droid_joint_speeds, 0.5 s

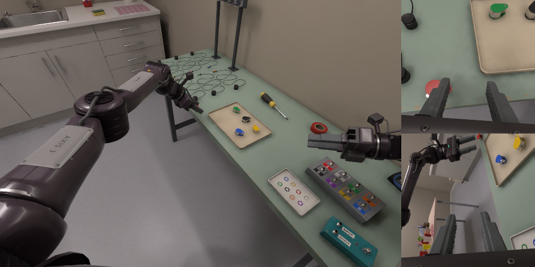R joints 57 67 -59 87 -48 50 -67, 549 -214 169, 17 94 -31, 29 -35 -89, 32. L joints 81 16 -95 19 -48 34 -132, 770 192 45, 41 -53 -74, -82 -58 -3, 48. Torso joints 659. Camera 134 18 570, 66 17 -73, 24 -97 0

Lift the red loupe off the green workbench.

[0.00, 0.00, 0.00, 0.00, 0.00, 0.00, 0.00, 0.71, -0.06, 0.08, 0.22, 0.08, 0.15, -0.35, 0.02, 0.56, 0.000]
